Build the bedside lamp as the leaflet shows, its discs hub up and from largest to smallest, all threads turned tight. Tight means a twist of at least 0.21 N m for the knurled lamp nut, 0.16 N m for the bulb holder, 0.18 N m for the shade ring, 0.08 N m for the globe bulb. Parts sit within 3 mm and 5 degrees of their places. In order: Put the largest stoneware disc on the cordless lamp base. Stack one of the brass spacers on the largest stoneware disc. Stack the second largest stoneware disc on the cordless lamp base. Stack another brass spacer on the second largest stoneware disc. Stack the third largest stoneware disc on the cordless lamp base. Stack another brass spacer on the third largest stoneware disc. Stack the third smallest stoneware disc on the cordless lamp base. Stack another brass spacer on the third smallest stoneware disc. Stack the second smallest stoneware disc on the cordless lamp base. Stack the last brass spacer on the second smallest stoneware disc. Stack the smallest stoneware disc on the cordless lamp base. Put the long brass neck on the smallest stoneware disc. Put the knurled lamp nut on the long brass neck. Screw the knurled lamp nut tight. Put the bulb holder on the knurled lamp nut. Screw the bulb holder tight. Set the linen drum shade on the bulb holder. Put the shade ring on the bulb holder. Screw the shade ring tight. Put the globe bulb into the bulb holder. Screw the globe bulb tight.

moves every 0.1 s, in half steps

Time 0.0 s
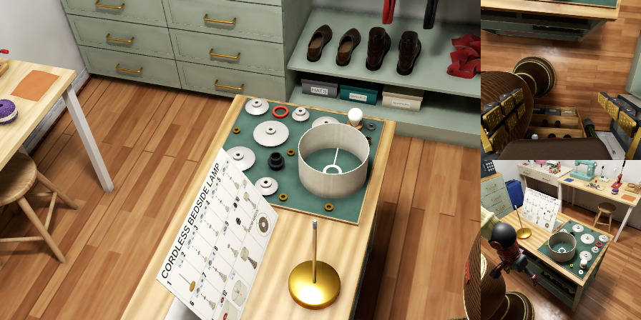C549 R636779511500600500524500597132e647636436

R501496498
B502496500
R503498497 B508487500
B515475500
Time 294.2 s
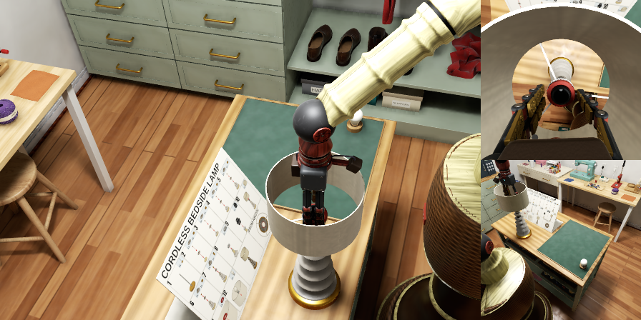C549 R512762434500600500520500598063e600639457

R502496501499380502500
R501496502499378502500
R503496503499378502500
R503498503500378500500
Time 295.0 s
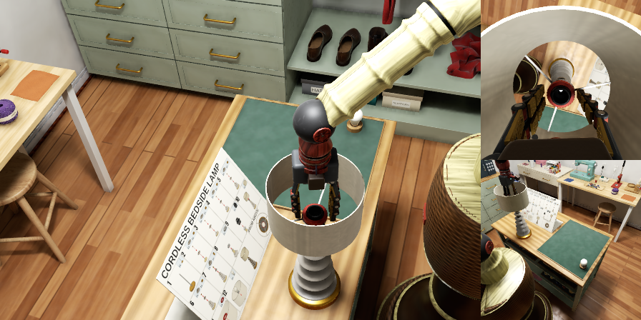C549 R511762434500600500400500493063e600639457

R503496503499378502500
R503496503499378502500
R502496501500378500500
R502498501500380500500
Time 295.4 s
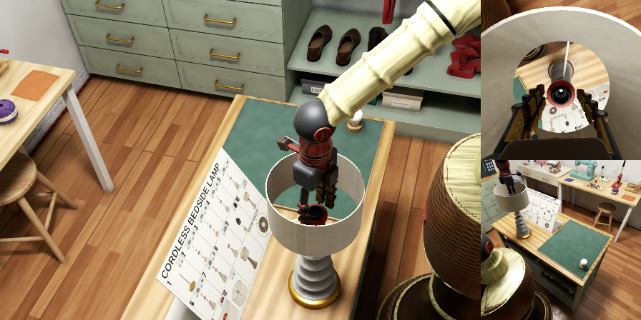C549 R512762434500600500441500419063e600639457

R502496501500382500487
R503496503499402502500
R503496503498428501500
R503496503498462499500
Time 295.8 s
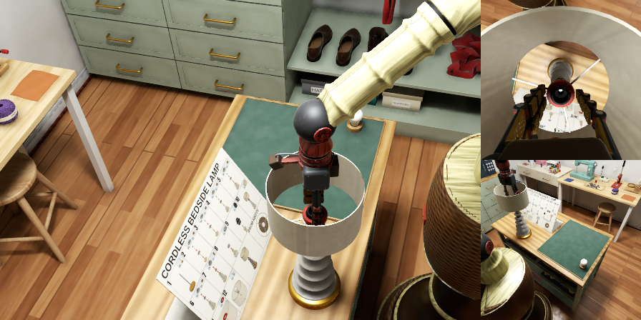C549 R511762434500600500497500400059e601639457

R504496501500486500500
hold
hold
R502498501500502500496
hold
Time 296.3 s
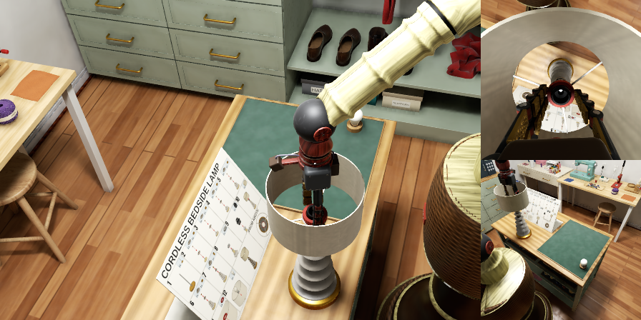C549 R512762434500600500503500400053e600639457

hold
R502498501500528500500
R502498501500558500500
R502498501500586500500
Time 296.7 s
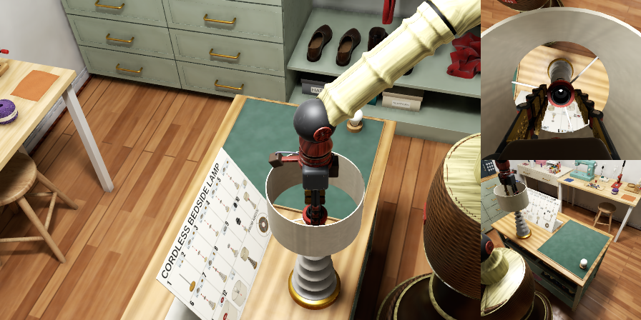C549 R512762434500600500490500401053e600639457

R502498501500604500500
R502498501501616498500
R502498501501618498500
R502498501501618498500
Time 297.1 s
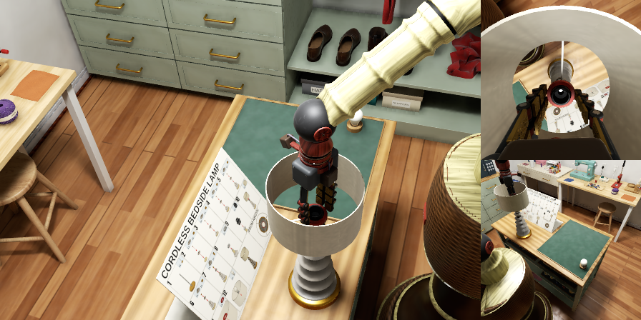C549 R512762434500600499419499441053e600639457

R504498501502612499500
R503496503499464502500
hold
hold
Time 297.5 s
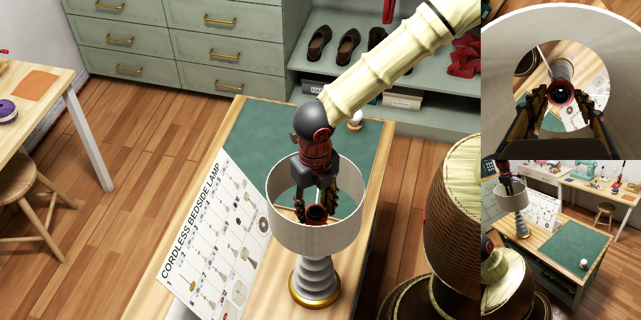C549 R511762434500600500413500451054e600639457

R504496501
hold
R504496501498506501500
R504498501498516501500
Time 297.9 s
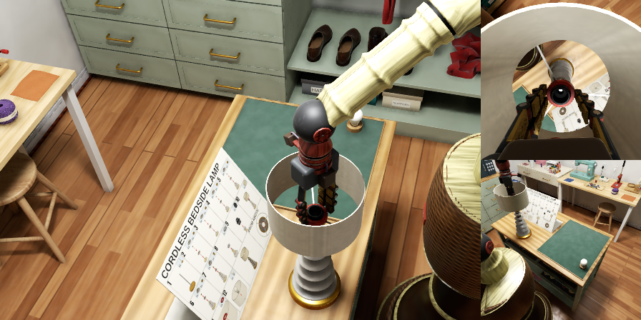C549 R511762434500600500417500445053e600639457

R504498501499520502500
R504498501499514502500
hold
R504498501498502499500
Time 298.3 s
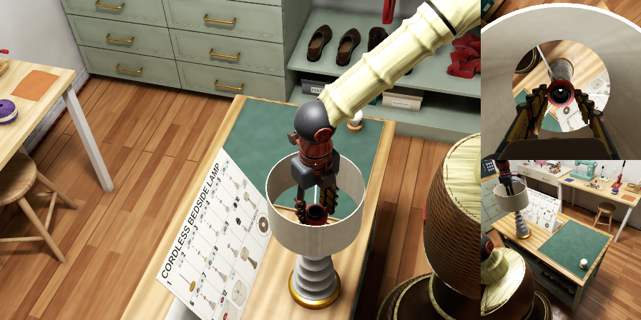C549 R511762434500600500412500453053e601639457

hold
hold
R503498503500512500500
R503498503500522500500
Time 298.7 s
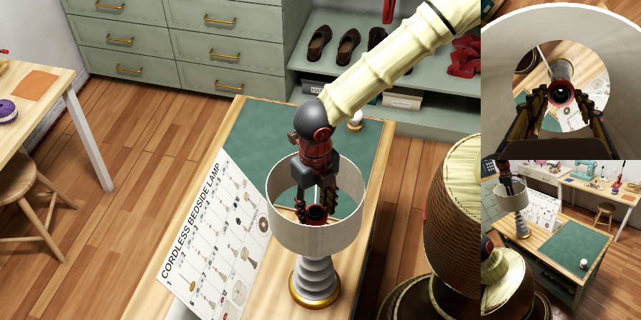C549 R511762434500600500411500455053e600639457

R503498503500520500500
hold
hold
R503498503500500500512
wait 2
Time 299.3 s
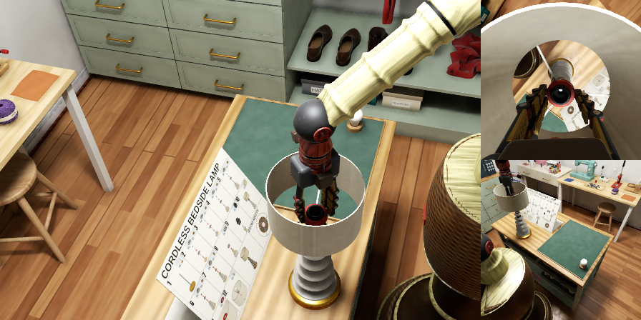C549 R511762434500600500407500462053e600639457

hold
hold
hold
hold
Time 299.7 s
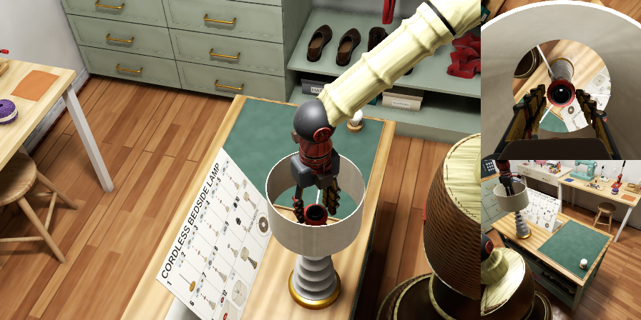C549 R512762434500600500407500462064e600639457

hold
R502492501
R502478501499502502500
R502456501
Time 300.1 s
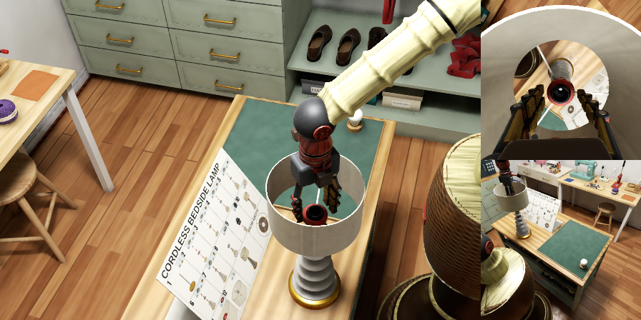C549 R511760434499600500407499463065e601639458

R504420501500504500500
R505390504500504500500
R507370512498506499500
R512368524498508499500
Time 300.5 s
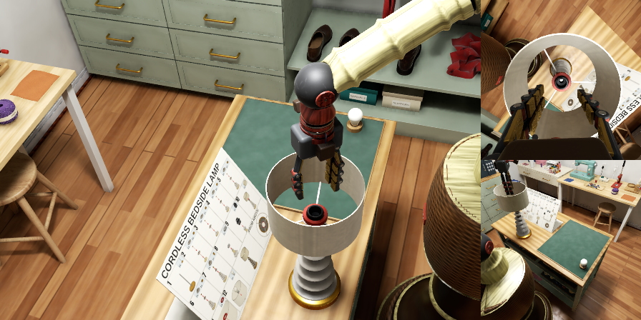C549 R512738435499600499406499466065e609635460

R519386551501508498500
R528414580501510498500
R537460608501510498500
R544500622500508500495
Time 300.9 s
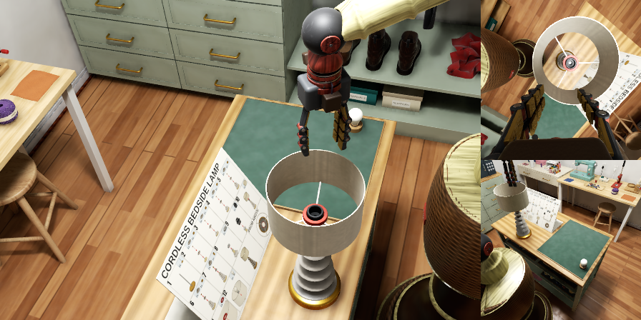C549 R518724452500600499404499473065e620632464

R544530626502508501500
R543544624502508499500
R542552621502506499500
R542552621502506499500
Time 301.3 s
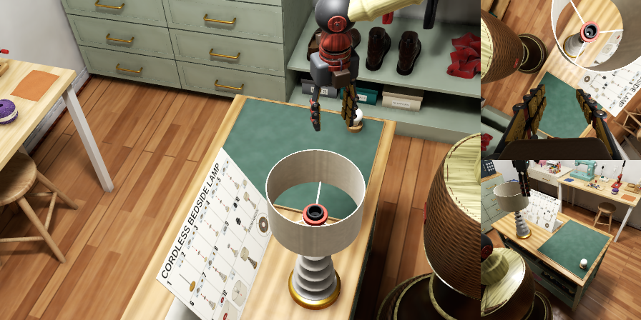C549 R526733477499600498403499477060e627632467

R543550624502506499500
R545550624502508501500
R543550624502508501500
R545552622502506501500
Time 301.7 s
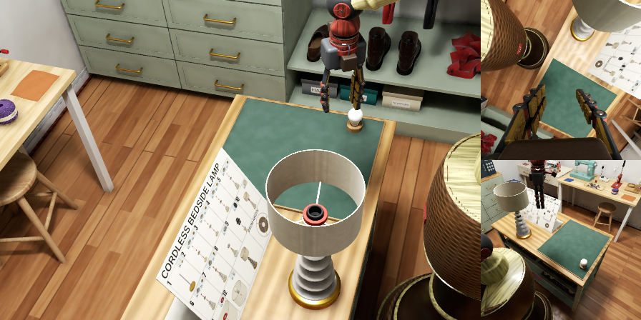C549 R535743502499600498402499482060e627633469

R543552624504506499500
R543552624504506499500
R541552623502508499500
R544550622502508501500
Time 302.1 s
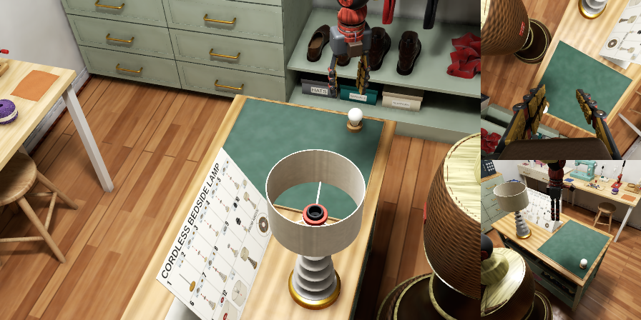C549 R544754527500600498401499487060e621634475

R544552622502506501500
R544550622504506499500
R544552622504508499500
R542556619504508499500
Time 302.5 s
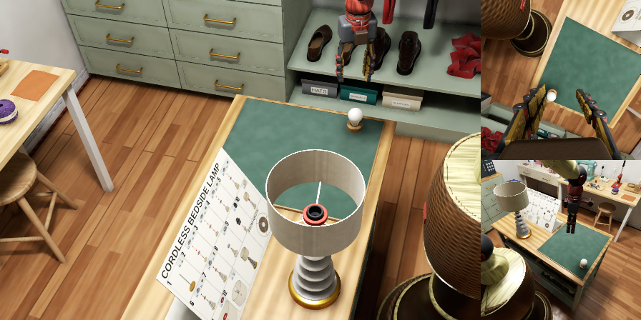C549 R553765552499600498400499492060e615638487

R540568612502506499500
R536582603502506499500
R530598587504508501500
R525612569504508501500
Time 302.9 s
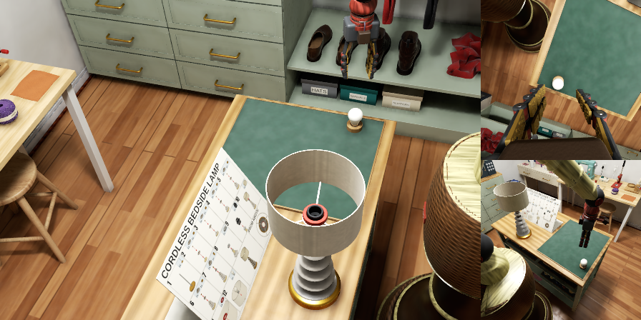C549 R559780571500600498400499496060e608645504

R518624546504508499500
R513628528502508499500
R507618512502508501500
R504600501
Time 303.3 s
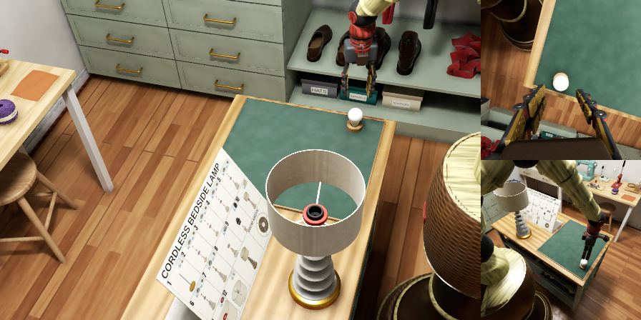C549 R561808578500600498400500502060e601658520

R501568496504504501500
R502542494
R501518498
R503506497
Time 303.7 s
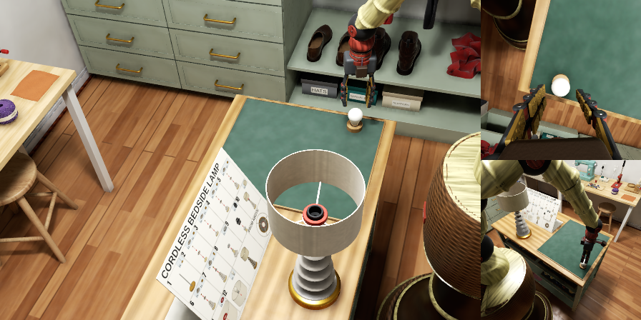C549 R561816578500600499400500503060e598663524

hold
hold
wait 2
R499498496
R500498494
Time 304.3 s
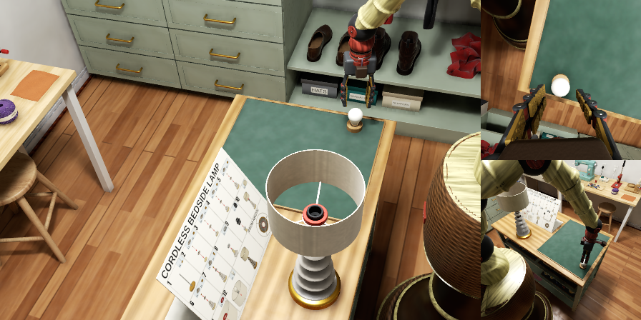C549 R561816578500600499400500503060e598663524

hold
hold
hold
R502510501
R503524503
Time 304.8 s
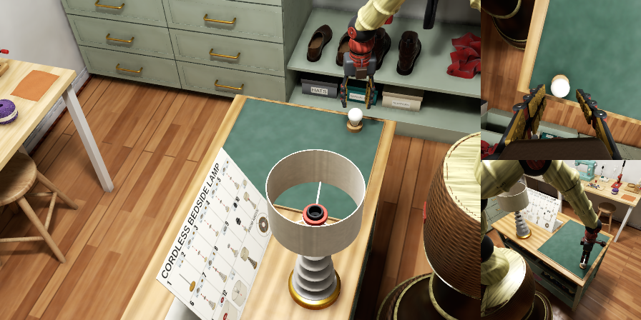C549 R561818578500600499400500503060e597664524

R503538503
R501540502
R502542499
R503538497
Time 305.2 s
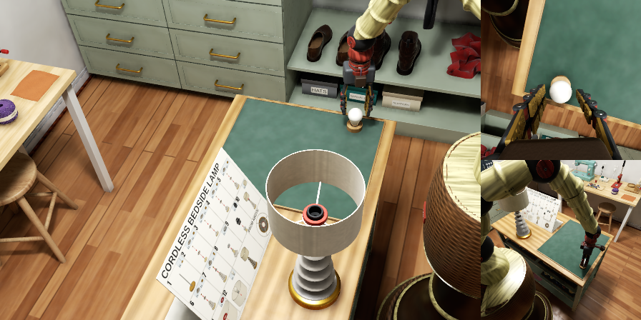C549 R562827578500600499400500503060e595670529

R501532496502500501500
R501522498
R501510498
hold
